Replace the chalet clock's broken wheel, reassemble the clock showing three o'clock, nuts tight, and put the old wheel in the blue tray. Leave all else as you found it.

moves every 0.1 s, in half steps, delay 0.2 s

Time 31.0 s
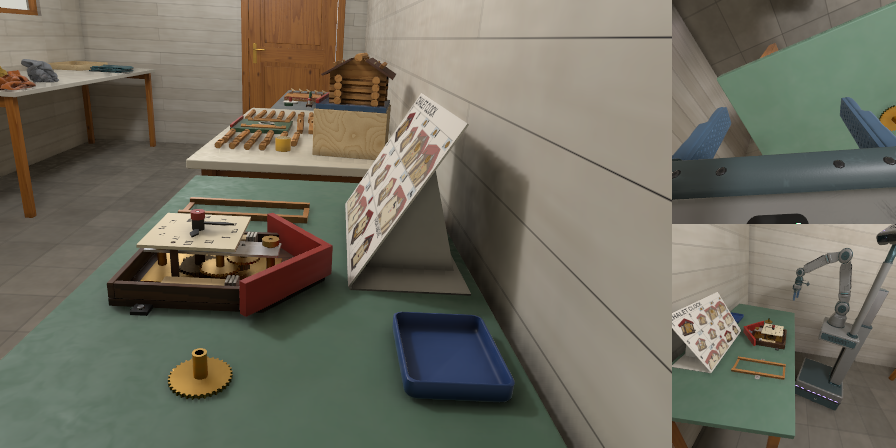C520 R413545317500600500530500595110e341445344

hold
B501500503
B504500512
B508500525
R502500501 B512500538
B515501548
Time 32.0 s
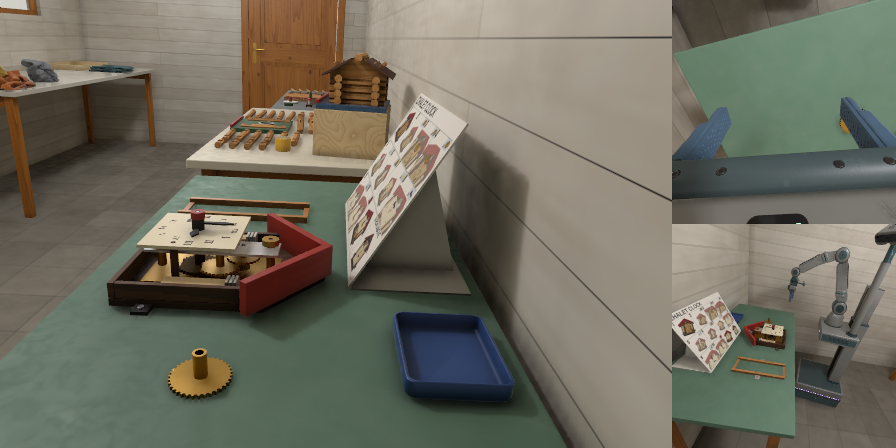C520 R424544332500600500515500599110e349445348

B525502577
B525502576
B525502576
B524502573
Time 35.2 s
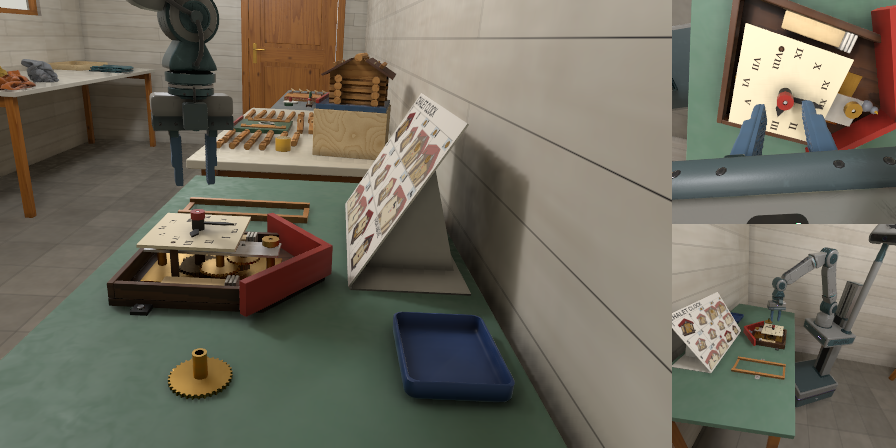C520 R449555433500600500593500537035e383453396

hold
R500502500
R502512494
R504526490
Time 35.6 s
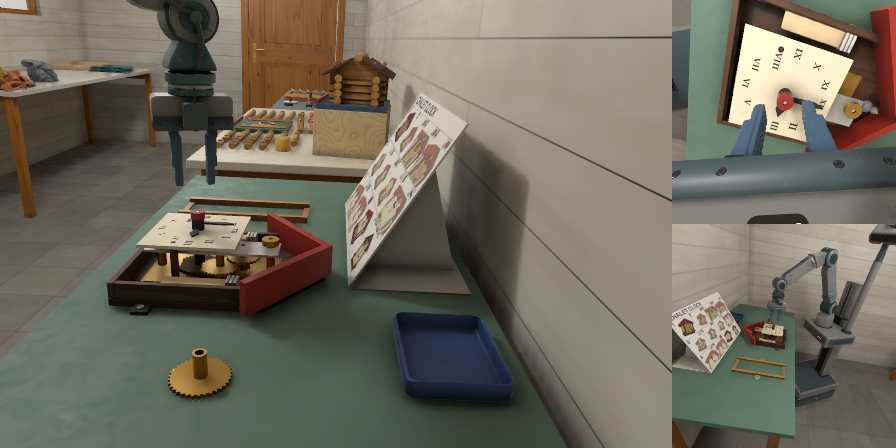C520 R449555433500600500593500537035e383453396

R504538490
R504542493
R502540494
R500534497
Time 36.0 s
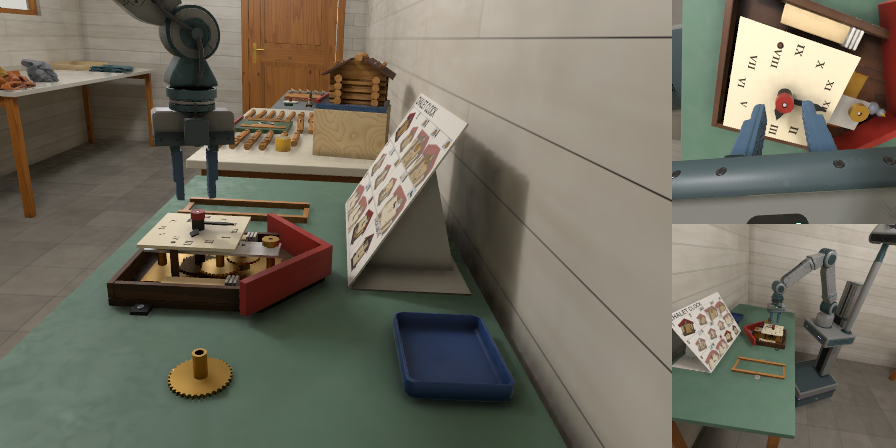C520 R450561431500600500593500537035e385454397

R500520500
hold
hold
R500498500500500500465
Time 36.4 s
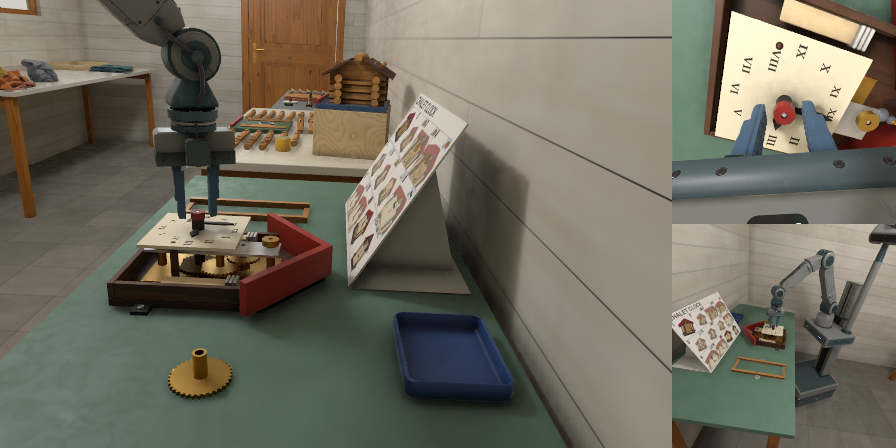C520 R450567431500600500593500537035e388456399

R500500500
hold
hold
R498500499500492500500
R500500500500454500500
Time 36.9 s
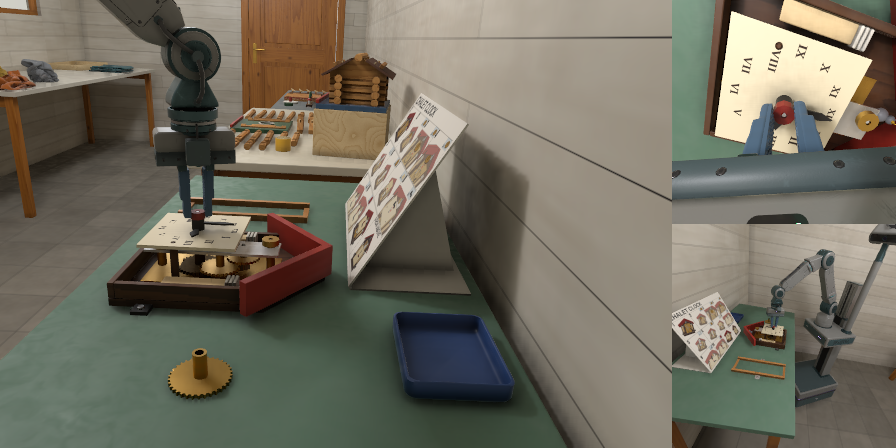C520 R450567431500600500593500537019e388456399

R500500500500414500500
R500500500500394500500
R500500500500390500500
R500500500501390498500
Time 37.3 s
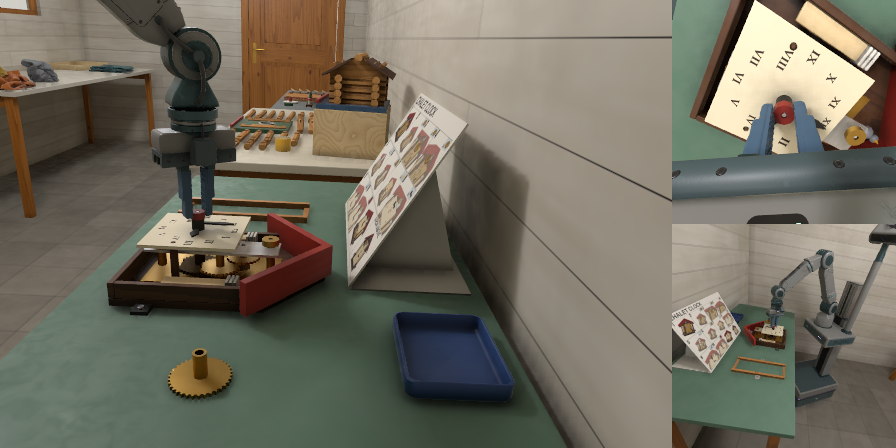C520 R450567431500600500582500557019e389456397

R500500500501392498500
R500500500502392501500
R500500500502392501500
R500500500502392501500
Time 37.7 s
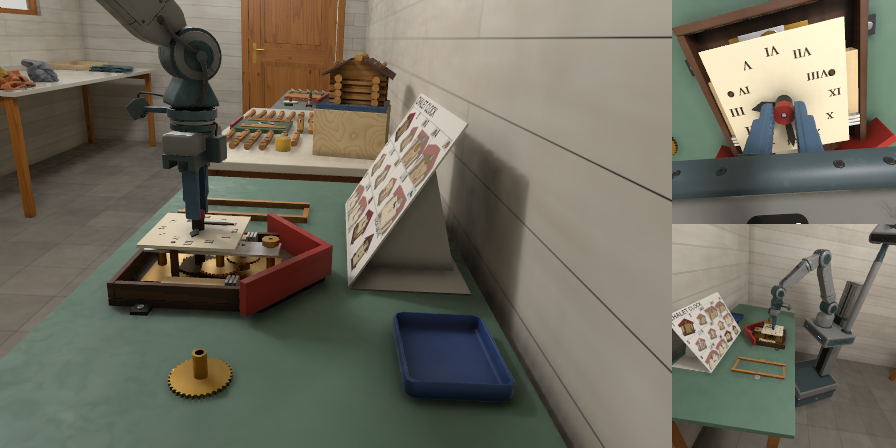C520 R450567430500600499504501600019e392456392

R500500503503392500500
R500500503503392500500
R500498503503390500500
R500498503502390501500
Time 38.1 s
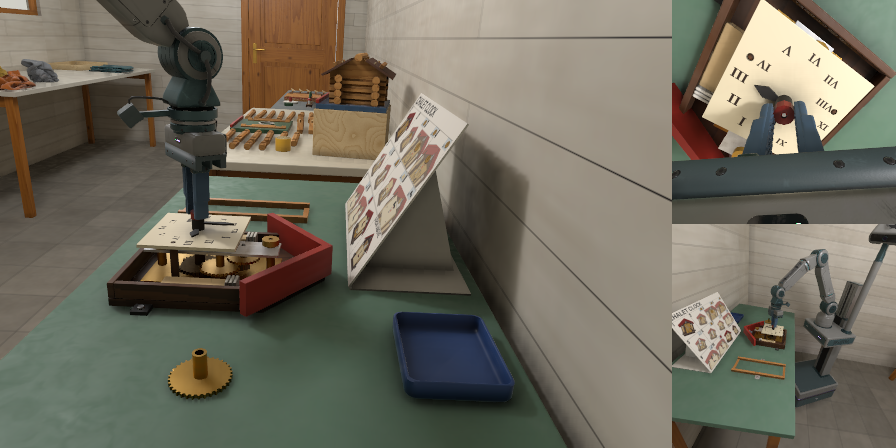C520 R450567430500600499430500572019e395456387

R499498502502392501500
R499498502503392500500
R499498502503392500500
R499498502500392500500
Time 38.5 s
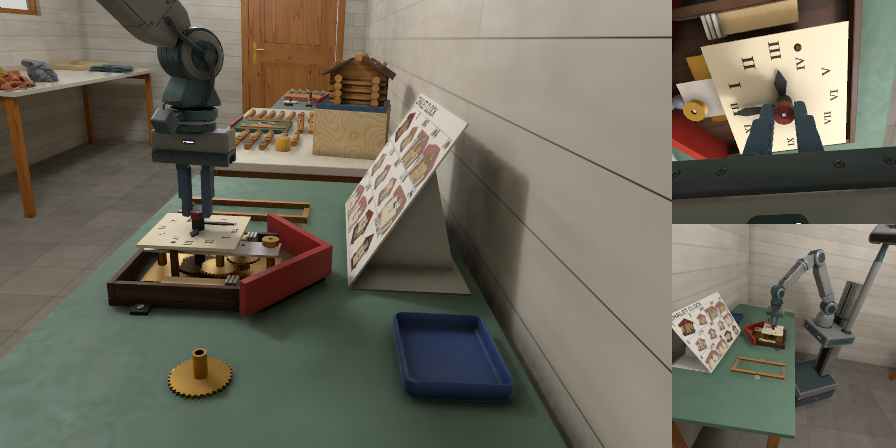C520 R450567430500600499400500498019e399457382

R497498503500390500500
R497498503502390501500e525514466
R497498503502392501500
R497498503503392500500
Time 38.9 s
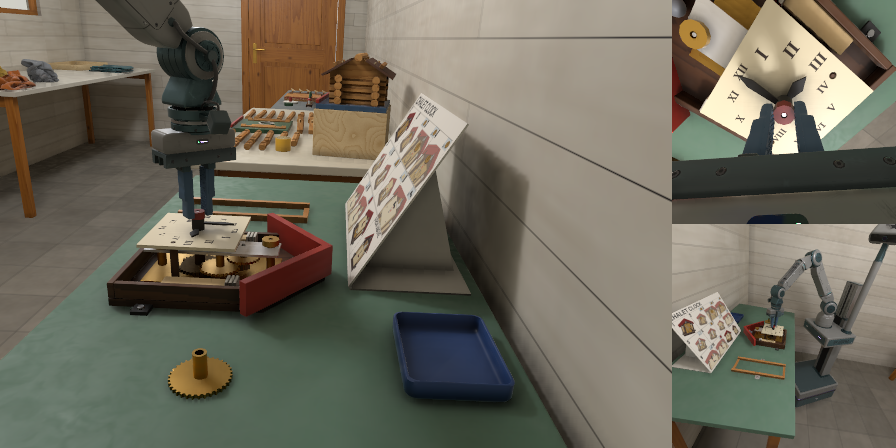C520 R451567430500600499433499426019e403459376

R497498500503398500500
R497498500502436501500
R497498500502478501500
hold
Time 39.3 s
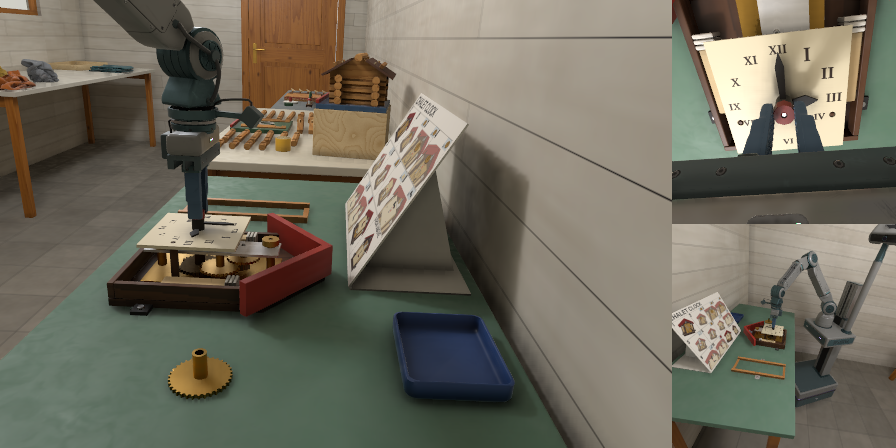C520 R451567430500600499506499400019e408462370

hold
R497498500502500501515
hold
R497498500
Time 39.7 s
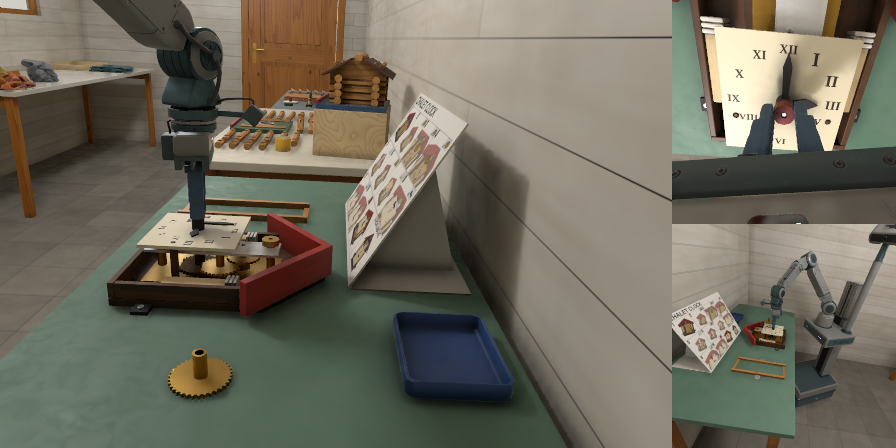C520 R451567430500600499516499401019e408462369

R500500500500502500500
R500500500500526500500
R500500500500572500500
R500500500499604502500
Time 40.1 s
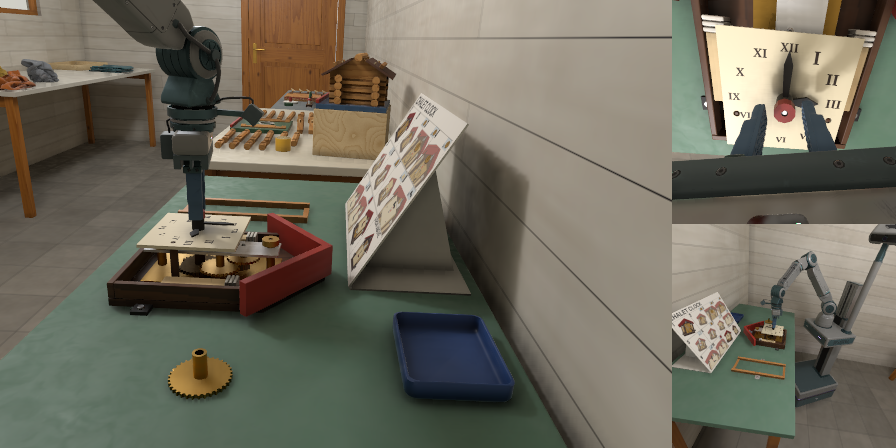C520 R450567430500600500514500401034e408462369

R500500500499614502500
R500500500500614500500
R500500500500614500500
R498500499499614502500
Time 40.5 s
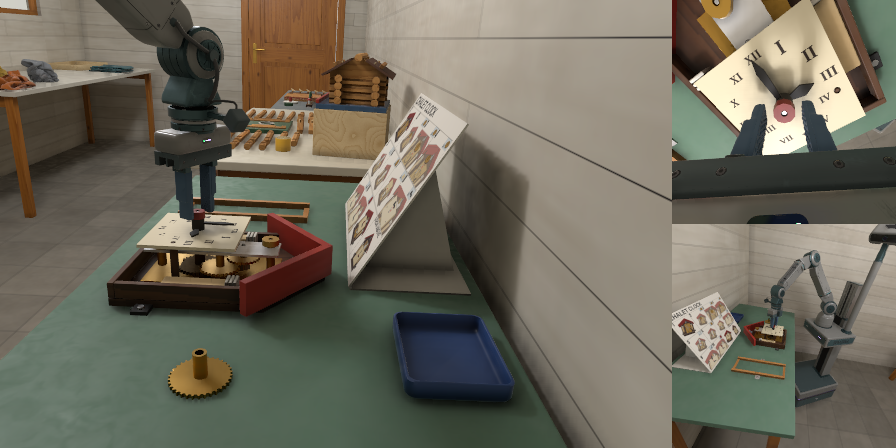C520 R450567430500600500451500413034e404460374

R500500500499614502500
R500500500498614499500
R500500500498614499500
R500500500499612502500
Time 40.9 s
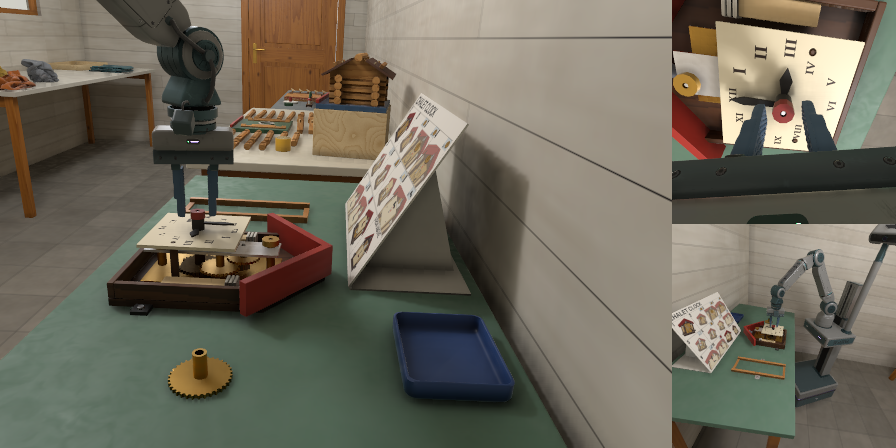C520 R450567430500600500400500490034e399457380

R500500500499612502500
R500500500500614500500
R500500500500614500500
R500500500500614500500
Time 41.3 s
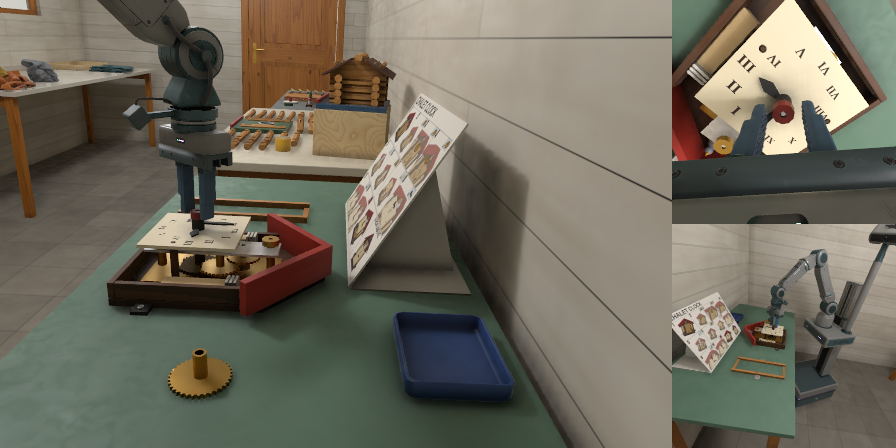C520 R450567430500600500427500568034e395456386

R500500500500614500500
R500500500500614500500e489498519
R498500499499614502500
R501500498499614502500
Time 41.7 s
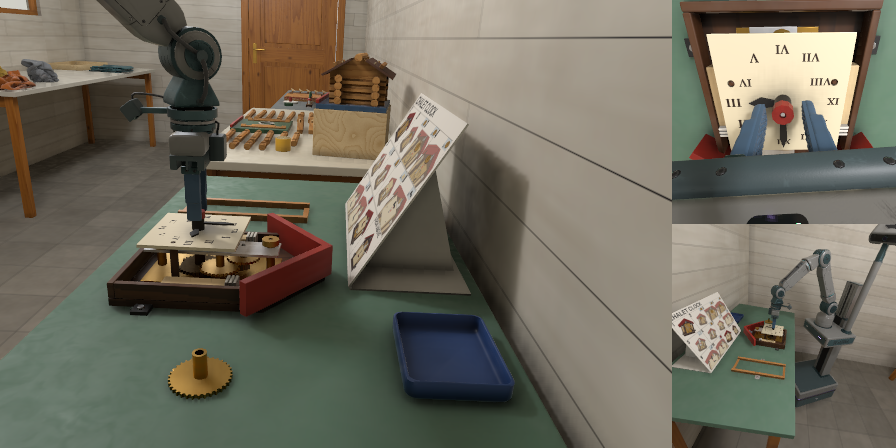C520 R450567431500600500504500600034e392455392

R500500500500614500500
R500500500498614499500
R500500500498614499500
R500500500500588500466
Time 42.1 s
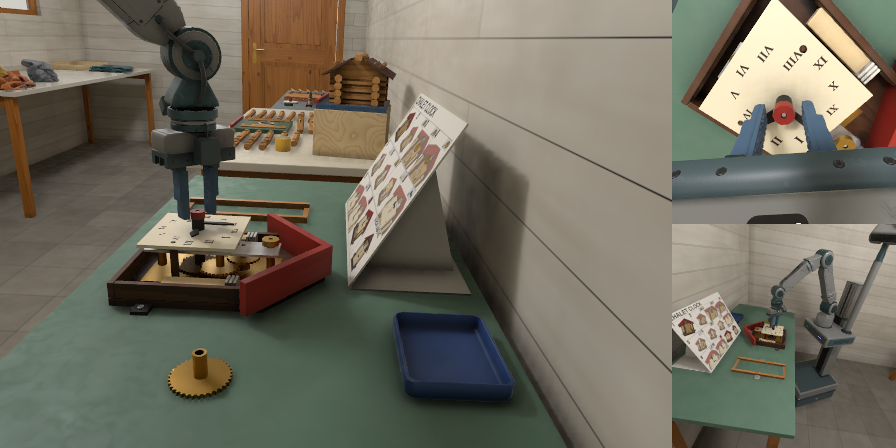C520 R450567430500600500578500562034e389455396

R500500500500542500500
hold
R498500499500500500500
R498500499500476500500
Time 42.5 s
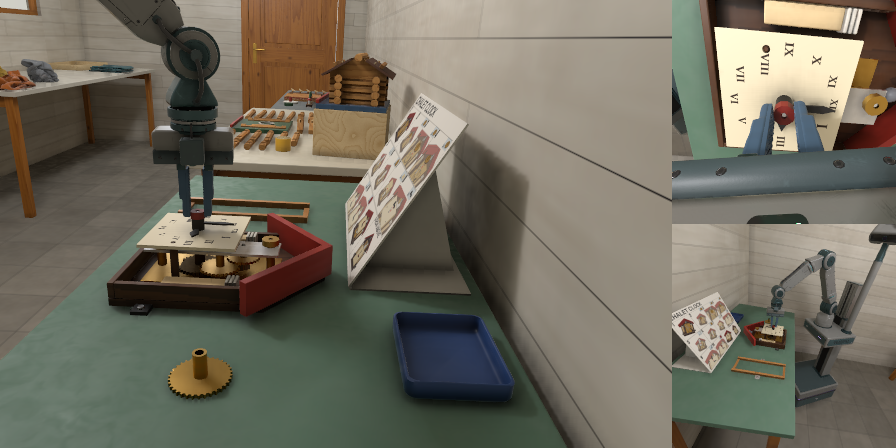C520 R450567431500600500599500516020e386456401

R498500499500432500500
R498500499500402500500
R498500499500392500500
R500500500500390500500
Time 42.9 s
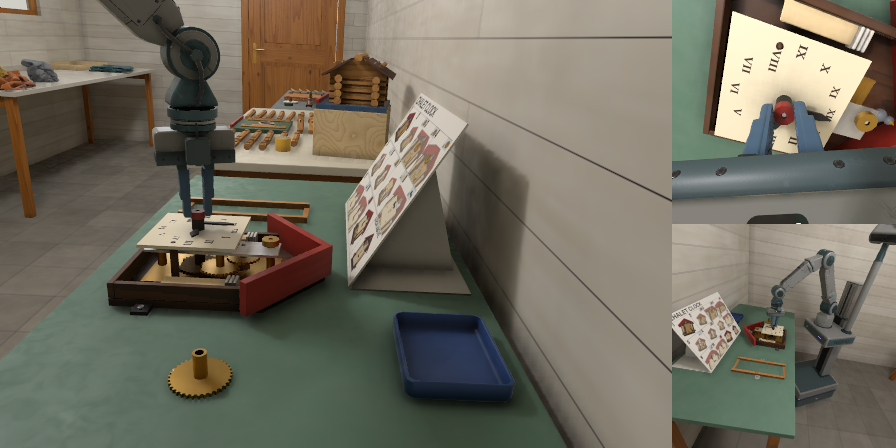C520 R450567431500600500588500547019e387456399

R500500500500390500500
R500500500502392501500
R500500500500392500500
R502500501500392500500
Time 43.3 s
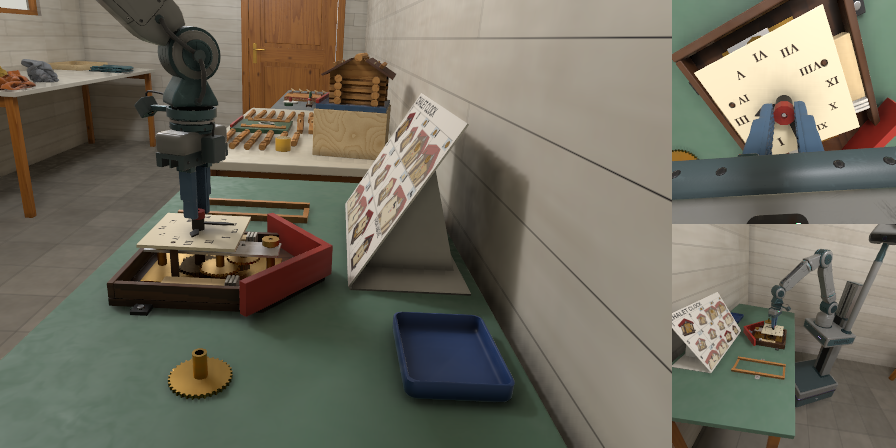C520 R450567430500600500526500597019e390455394

R502500501500392500500
R502500501500392500500
R502500501502392501500
R500498503502392501500
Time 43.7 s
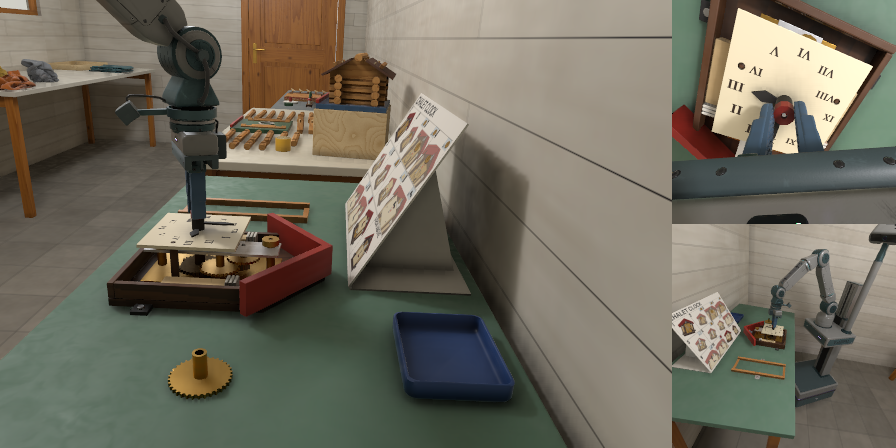C520 R450567430500600499448501585019e393455389

R500498503503392500500e519506469
R500498503503390500500
R500498503502390501500
R499498504500392500500
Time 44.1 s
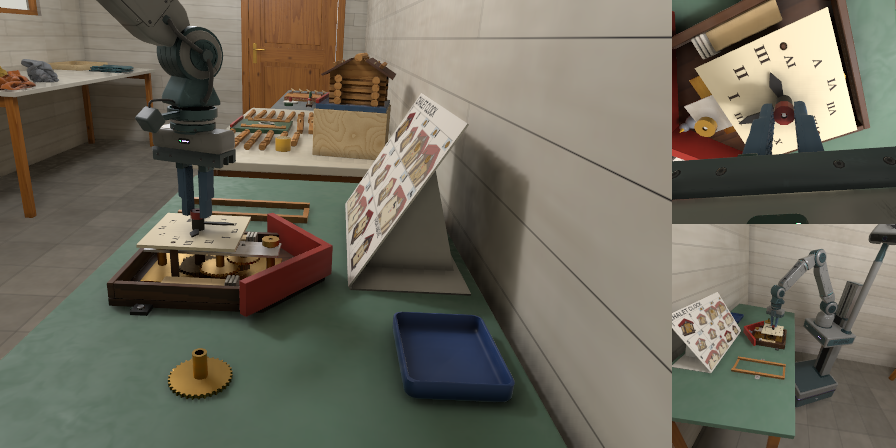C520 R450567430500600499405500531019e397456384

R499498504503392500500
R497498503503392500500
R497498503503392500500
R497498503502392501500
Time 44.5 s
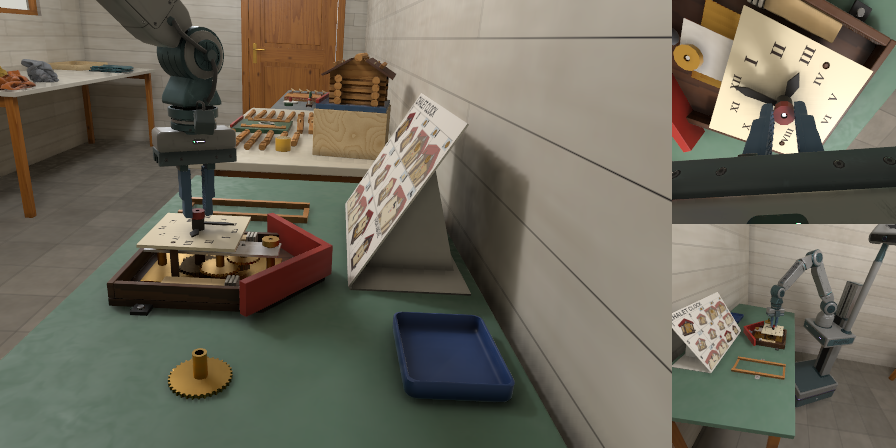C520 R451567430500600499418500443019e401458378

R497498503502390501500
R496498502503390500500
R496498502503392500500
R496498502502392501500
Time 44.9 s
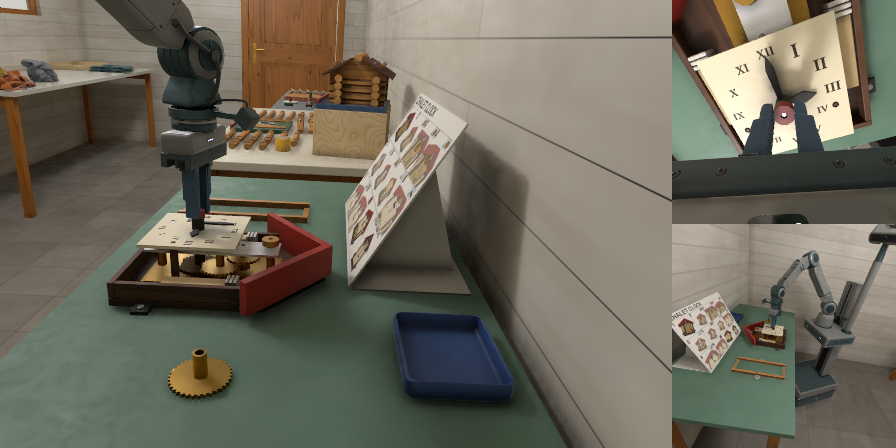C520 R451567430500600499486499401019e406460372

R496496502502392501500
R497496500502416501500
R497496500502458501500
hold
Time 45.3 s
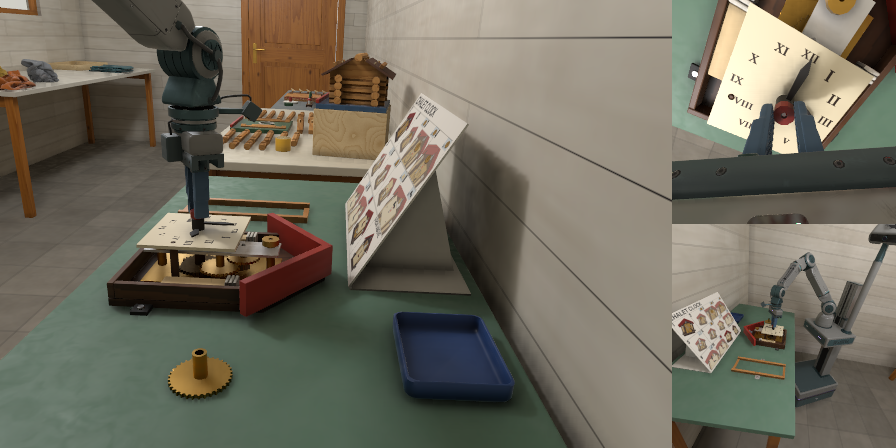C520 R451567430500600500554499416019e410464366

hold
R497496500500502500515
hold
hold
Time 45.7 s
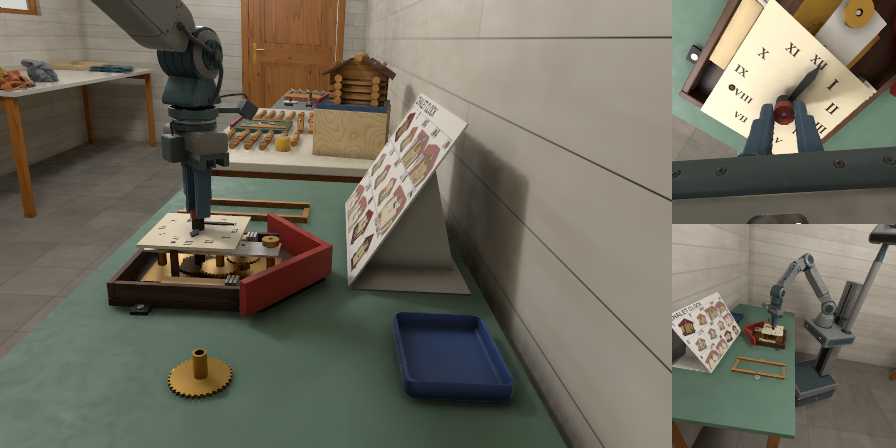C520 R451567431500600500568500427020e412465364

hold
R500502500500508500500
R498502499499548502500
R498502499499590502500
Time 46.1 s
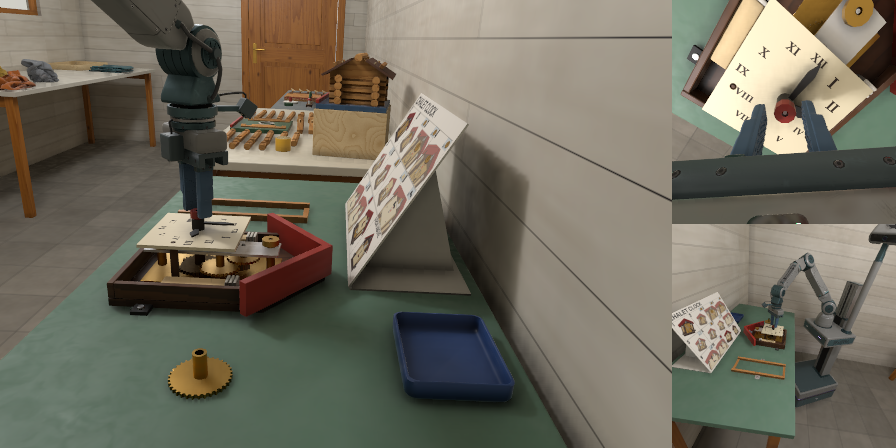C520 R450567431500600500567500426034e411465364

R500500500500610500500
R500498500500614500500
R500498500500614500500
R500500500500614500500
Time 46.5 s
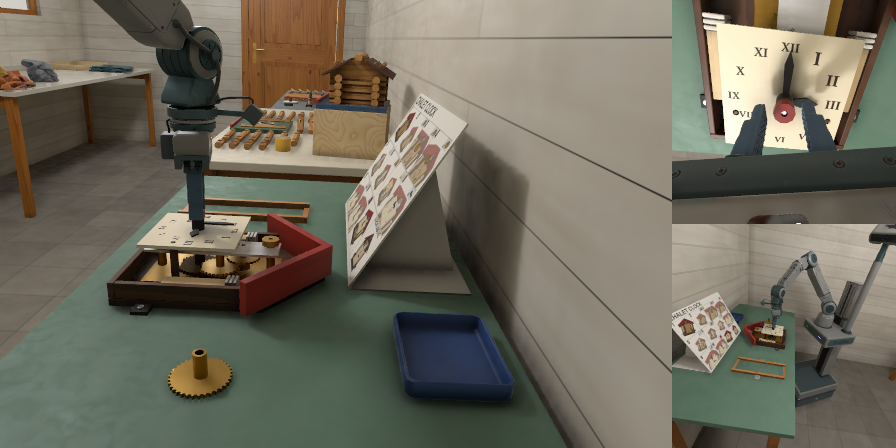C520 R450567430500600500508500400034e408462369

R500500500499614502500
R500500500499614502500
R500500500500614500500e485492524
R500500500498614499500
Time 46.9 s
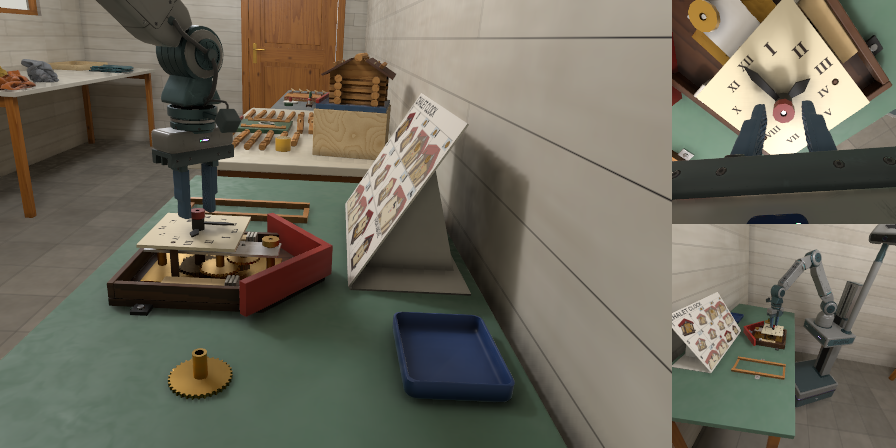C520 R450567430500600500438500422034e403459376

R500500500499614502500
R499500502499612502500
R500500500500614500500
R500500500500614500500
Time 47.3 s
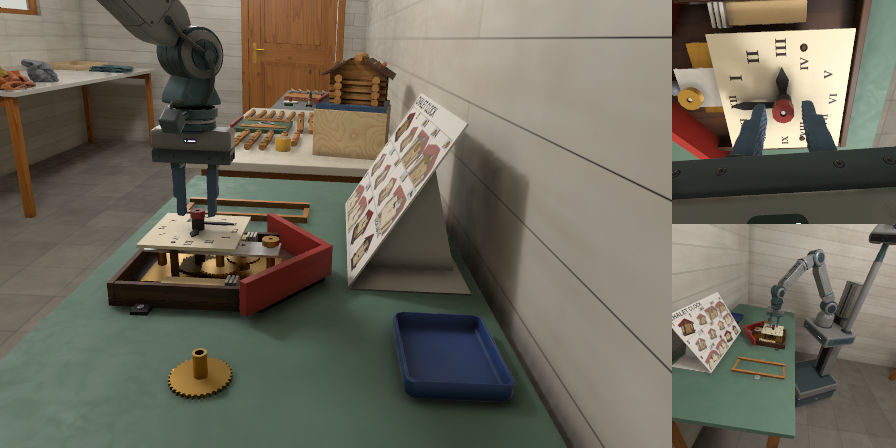C520 R450567431500600500400500496034e399457381

R500500500499614502500
R500500500499614502500
R500500500500614500500
R500500500498614499500
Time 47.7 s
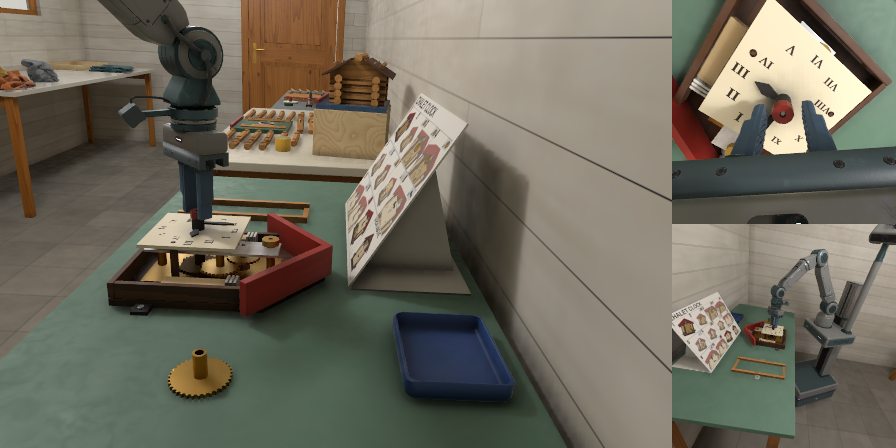C520 R450567431500600500440500580034e395456387

R500500500498614499500
R500500500500612500500
R500500497500614500500
R500500497500606500466
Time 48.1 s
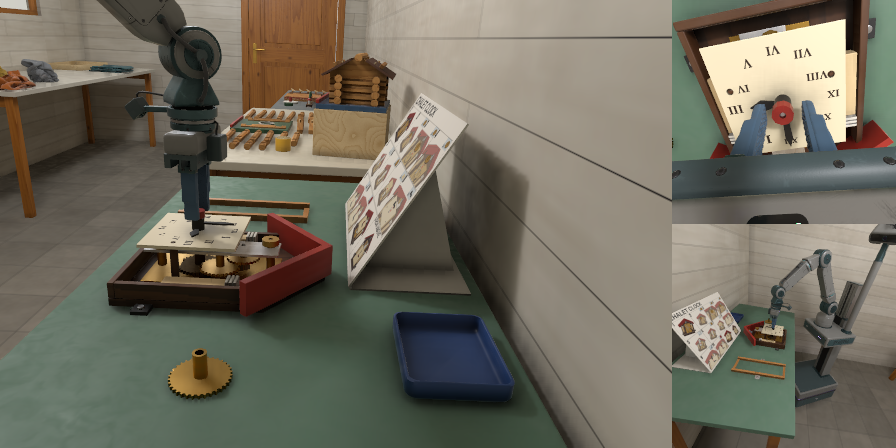C520 R450567431500600500521500598034e391455393

R499500502500566500500
R500500500500524500500
hold
R500500500500490500500
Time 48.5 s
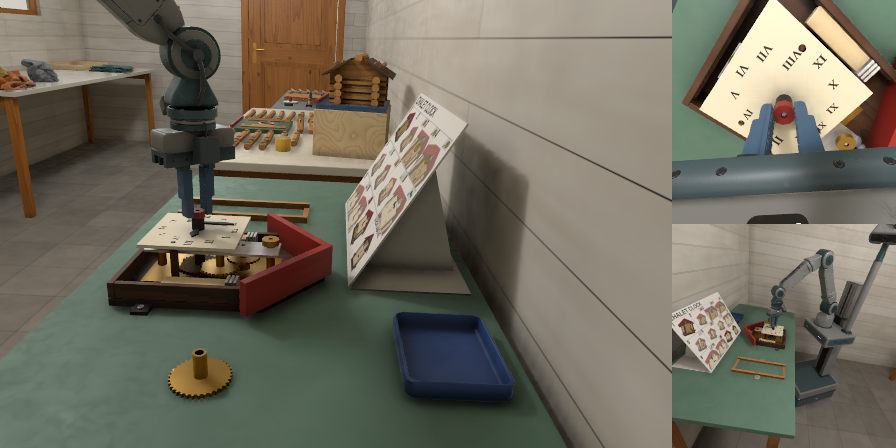C520 R450567430500600500572500569020e388455397

R500500500500450500500
R500500500500408500500
R500500500500388500500
R500500500502384501500
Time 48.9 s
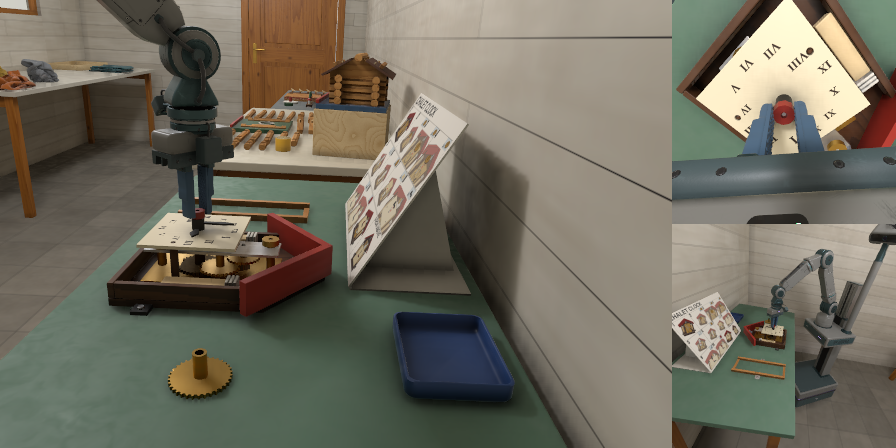C520 R450567430500600500555500584020e389455396

R500500500502384501500
R500500500500384500500
R499498502500384500500
R499498502502384501500e519504469
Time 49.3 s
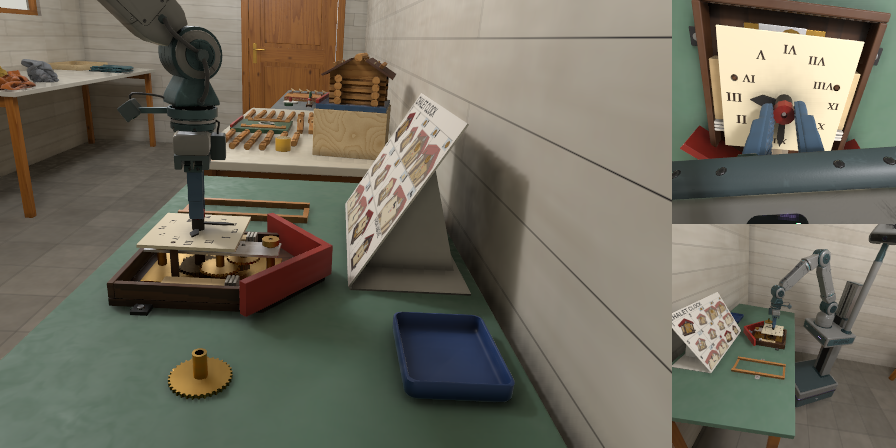C520 R450567430500600500482500598020e392455391

R499498502503384500500
R499498502503386500500
R499498502500386500500
R499498502500384500500
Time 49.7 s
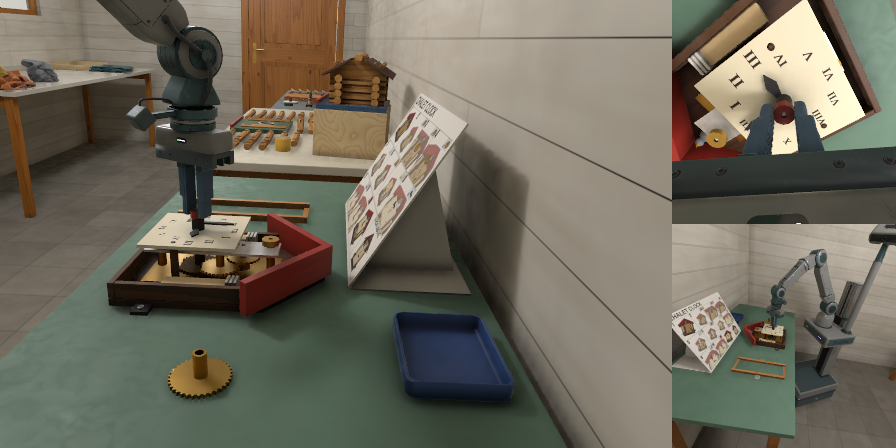C520 R450567430500600500408500540020e396456385

R499498502502384501500
R499498502502384501500
R499498502500384500500
R499498502501384498500
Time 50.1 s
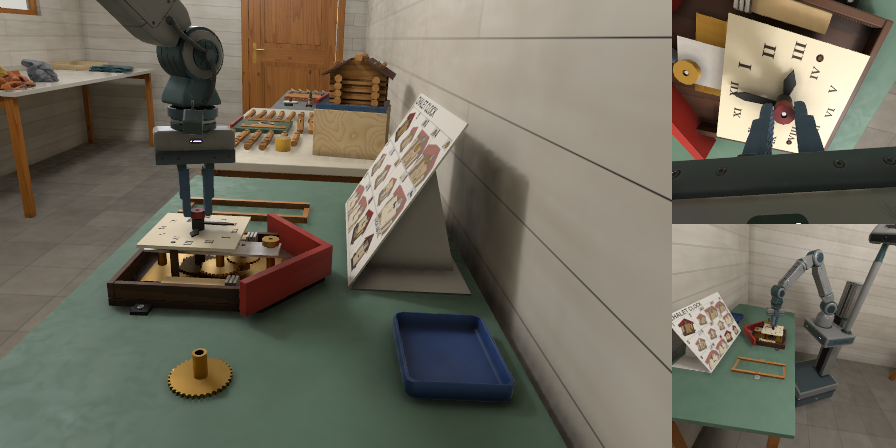C520 R450567430500600500410500456020e400457379

R499498502502384501500
R499498502502384501500
R499498502503384500500
R499496502503384500500e529520461
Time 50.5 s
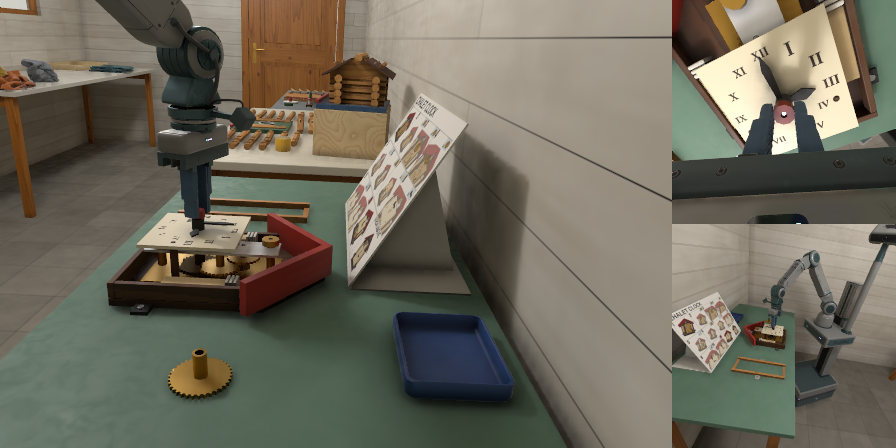C520 R450567430500600499476499403020e405460373

R499496502503384500500
R499496502502392501500
R499496502502434501500
R499496502502476501500
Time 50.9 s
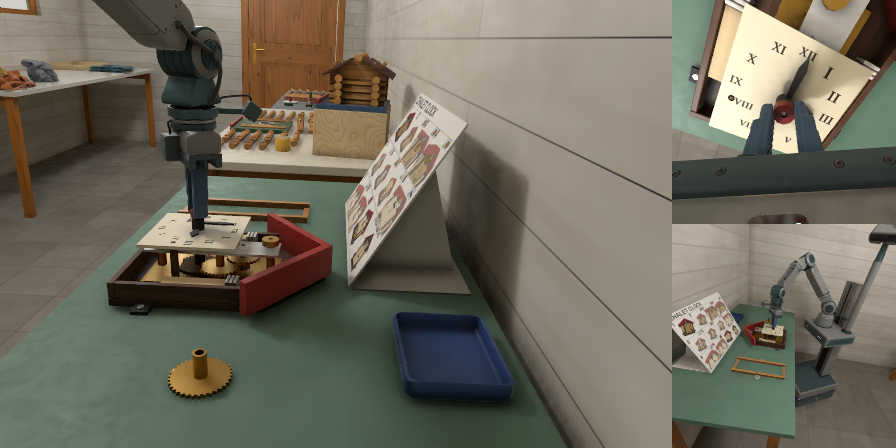C520 R450567430500600499558499419020e410464366

hold
hold
R499496502500502500515
hold
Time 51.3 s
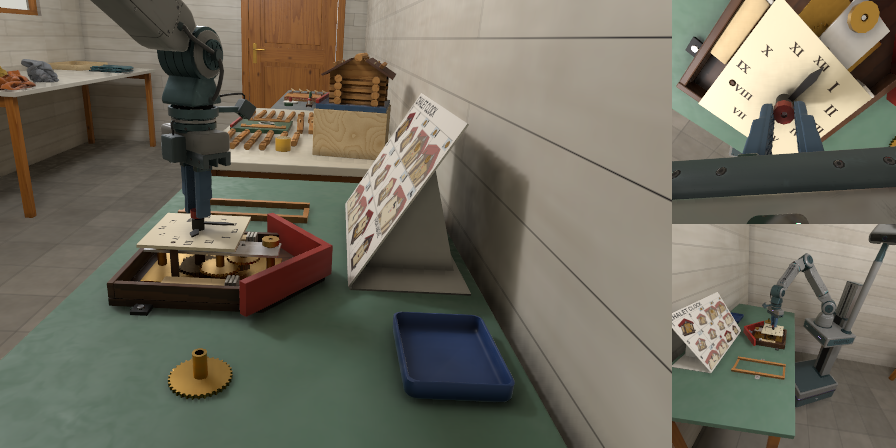C520 R450567430500600499573500432020e413466363

R498498499
hold
R500502497500508500500
R500500500500546500500
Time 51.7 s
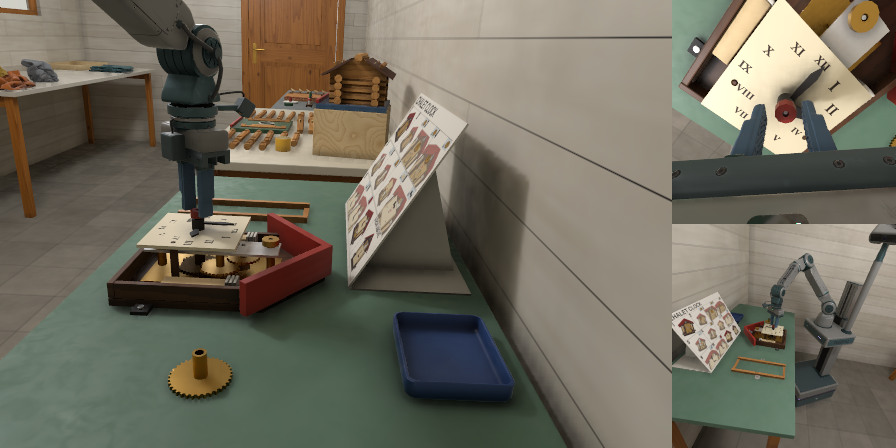C520 R450566431500600499573500432035e412466364

R499500502500588500500
R499500502500608500500
R500500500500612500500
R501500498500614500500
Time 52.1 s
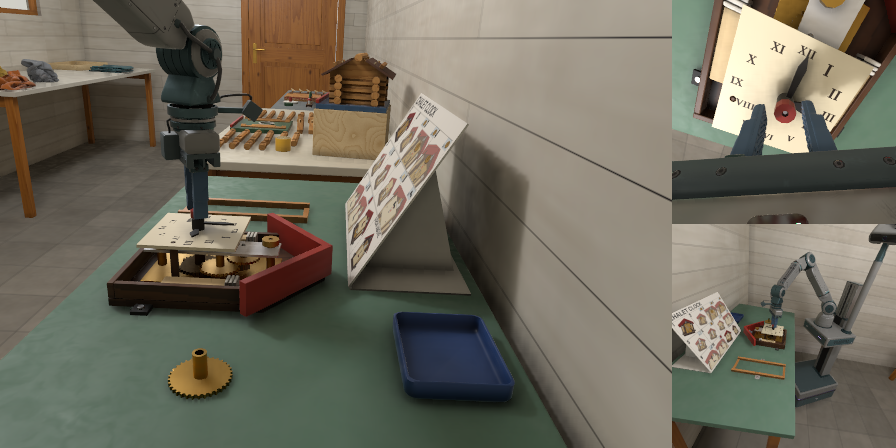C520 R450567431500600500546500411035e410464366

R500500500499614502500
R498500499499612502500
R500500500500612500500
R500500500500612500500
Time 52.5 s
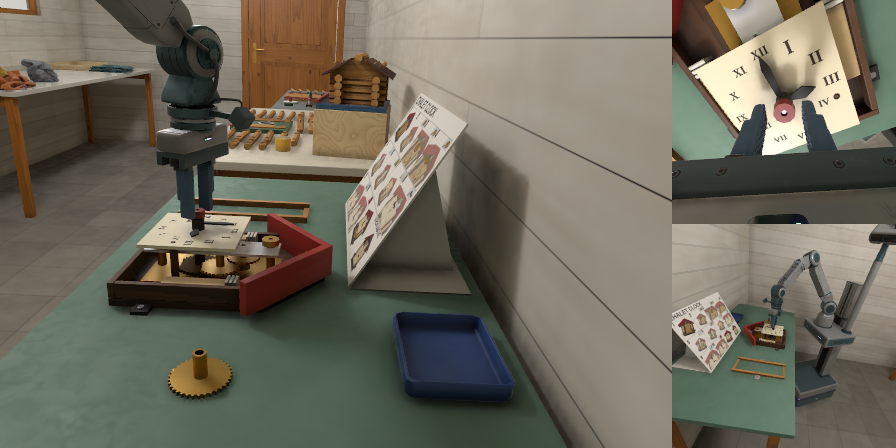C520 R450567431500600500454500411035e405460373

R500500500499612502500
R500500500499612502500
R500500500499612502500
R500500500498612499500
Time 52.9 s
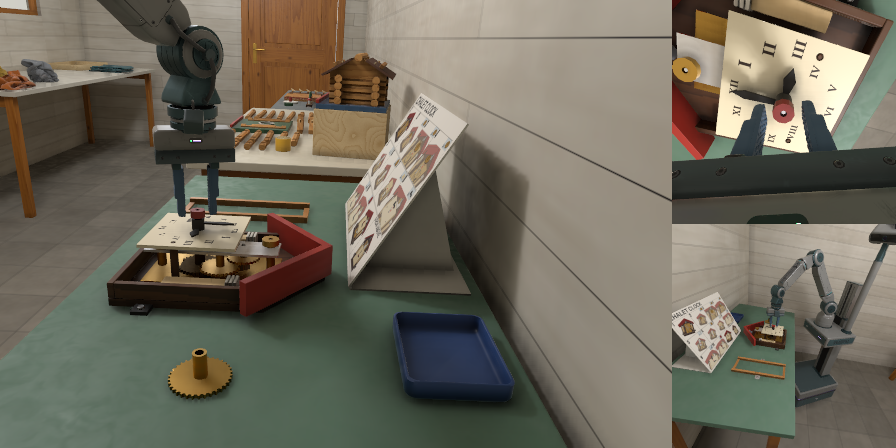C520 R450567430500600500403500475035e400457379

R500500500498612499500
R498500499499612502500
R500500500499612502500
R500500500500612500500e487498518
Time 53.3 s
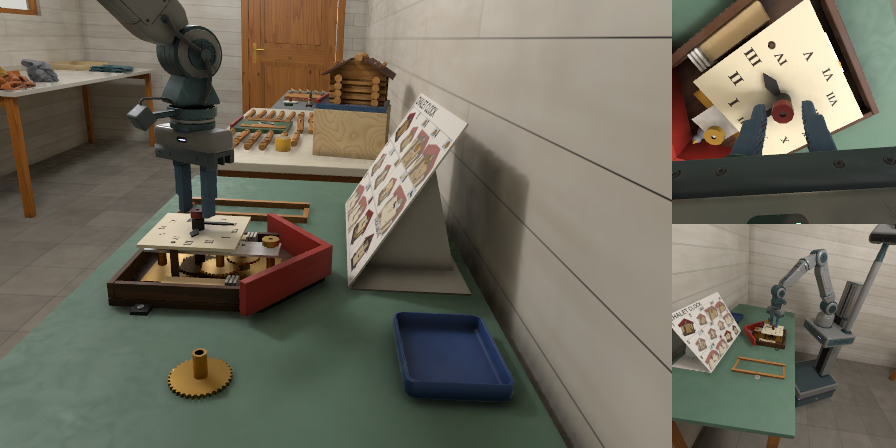C520 R450567430500600500417500556035e396456385

R500500500500614500500
R501500498500614500500
R500500500500612500500
R499500502500612500500
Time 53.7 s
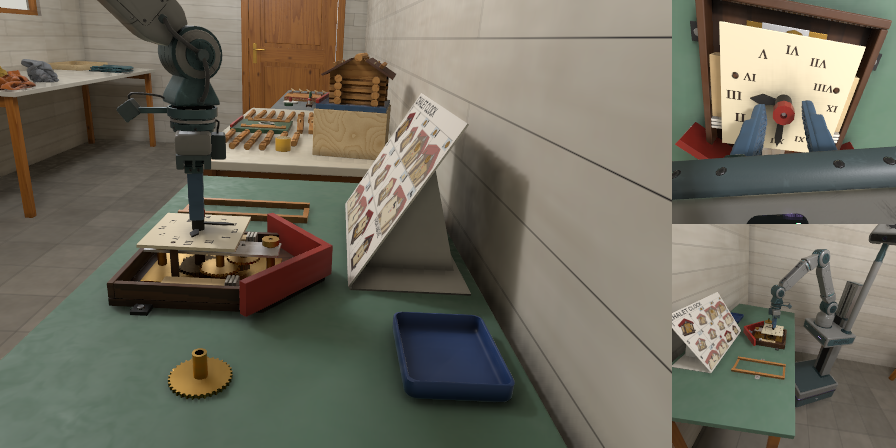C520 R450567430500600500487500599035e393455390

R500498500499612502500
R501500498499612502500
R500500500498612499500
R500500500498612499500
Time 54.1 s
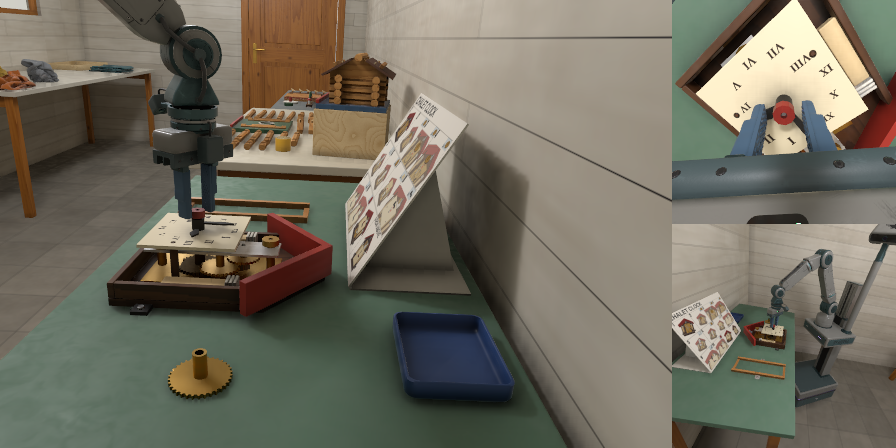C520 R450566431499600500566500575035e390455395

R500500500500604500465
R500500500500566500500
hold
hold
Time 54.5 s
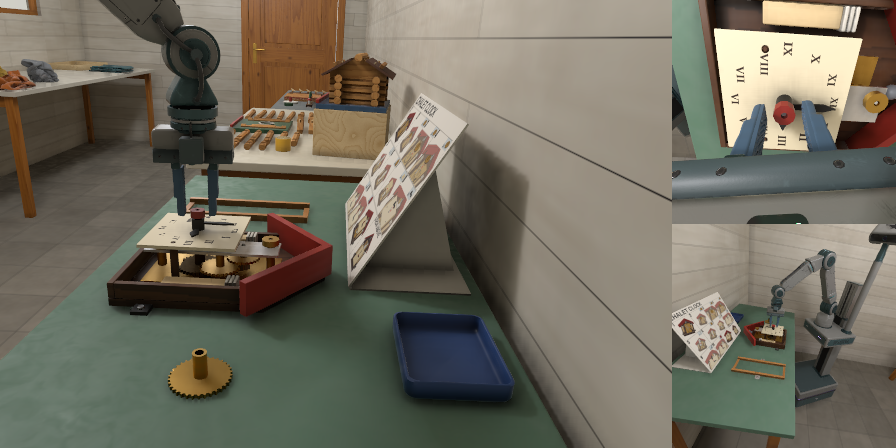C520 R450566431500600500600500508035e386456401

R501500498500500500500
hold
R498500499
hold
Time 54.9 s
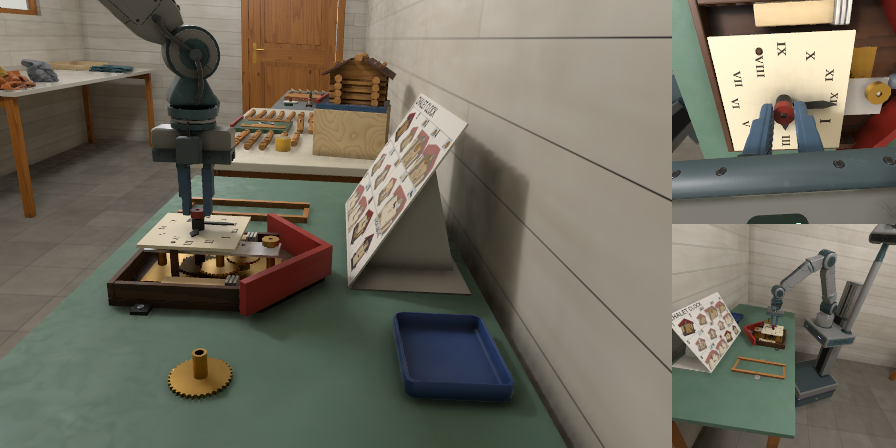C520 R450566431500600500600500503020e386456401

R498500499500492500500
R498500499500454500500
R498500499500414500500
R498500499500394500500
R498500499500392500500
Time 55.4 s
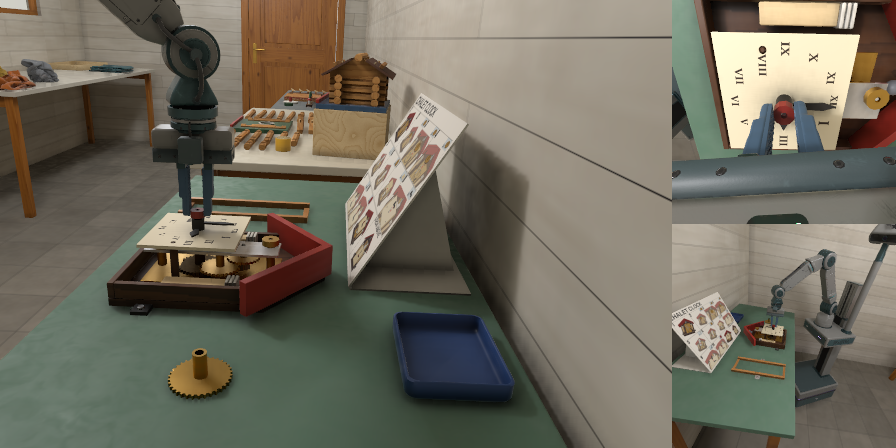C520 R450566431500600500599500517019e386456400

R500500500500392500500
R500500500502392501500
R500500500502392501500
R500500500500392500500
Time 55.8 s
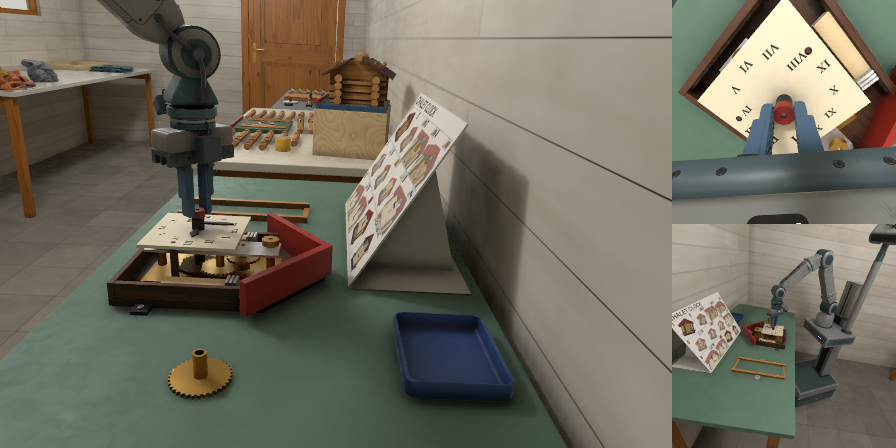C520 R450566431500600500565500576019e389455396

R500500500500392500500
R502500501502392501500
R502500501502390501500
R500500503503390500500e519502469
